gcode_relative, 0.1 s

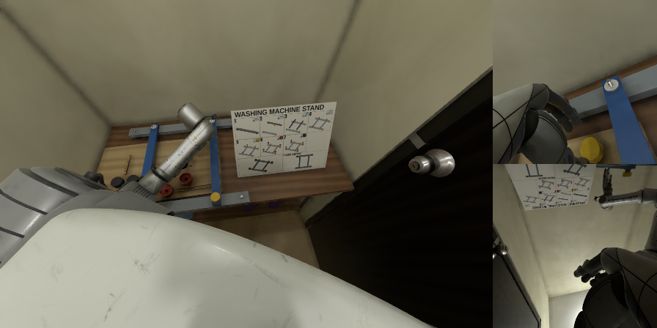R 80 -290 192, 44 -35 82, 52 85 9, 104, tips 9 -10 133, 25 112 135, 7 113 135, -11 113 131. L 559 463 76, 0 0 -100, -64 -77 0, 46, tips 14 -20 134, 26 -82 135, 7 -82 136, -11 -44 71. Base. Camera 114 27 718, 49 20 -85, 38 -93 0

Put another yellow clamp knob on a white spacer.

T2 G91 G1 X0.2 Y0.6 Z-10.8 A0.0 B0.1 C0.5 S45.9
